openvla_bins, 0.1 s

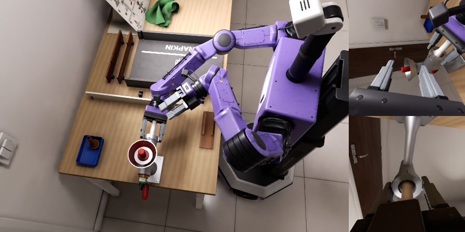R -91 83 1092, -15 90 -42, 96 23 15, 63. L -27 -16 981, -83 55 11, 39 43 81, 55. Base. Camera 1156, -6 -43 -90

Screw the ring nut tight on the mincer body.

128 128 128 121 166 111 102 128 128 128 128 128 128 148 128 128 128
